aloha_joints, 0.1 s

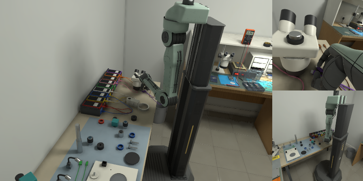R joints 68 -13 107 -31 -64 83, 166 -426 783, 24 -28 -93, -74 -68 1, 7, tips 22 37 129, 24 75 131, 8 52 89, -13 48 80. Torso joints 693. Base. Camera 406 1177 1745, -9 -85 -52, -100 7 6
[1.186, -0.228, 1.867, -0.544, -1.118, 1.448, 0.06, 0.022, 0.037, 0.129, 0.024, 0.075, 0.131, 0.008, 0.052, 0.089, -0.013, 0.048, 0.080, 0.693, 0.000, 0.000, 0.000]

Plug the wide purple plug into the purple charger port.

[1.172, -0.192, 1.808, -0.553, -1.108, 1.485, 0.06, 0.022, 0.037, 0.129, 0.024, 0.074, 0.130, 0.008, 0.052, 0.089, -0.013, 0.048, 0.080, 0.693, 0.000, 0.000, 0.000]
